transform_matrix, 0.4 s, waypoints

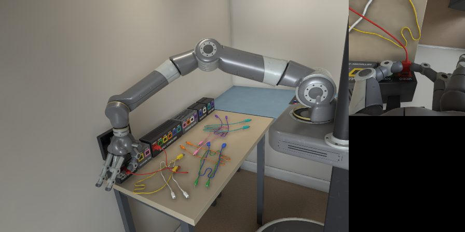R 624 457 51, -1 12 -99, -14 98 12, 14, tips 0 -21 157, 30 126 156, 0 16 159, -30 120 162. Base. Camera -143 940 653, 63 -67 -40, -76 -64 -13
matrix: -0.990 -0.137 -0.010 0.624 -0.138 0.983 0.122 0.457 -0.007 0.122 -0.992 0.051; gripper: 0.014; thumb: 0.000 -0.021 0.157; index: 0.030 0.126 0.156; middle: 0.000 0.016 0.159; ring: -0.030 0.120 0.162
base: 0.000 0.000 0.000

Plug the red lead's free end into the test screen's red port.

matrix: -0.991 -0.137 -0.008 0.626 -0.136 0.983 0.122 0.457 -0.009 0.122 -0.993 0.050; gripper: 0.000; thumb: 0.000 -0.002 0.146; middle: 0.000 -0.015 0.137; ring: -0.030 0.122 0.159
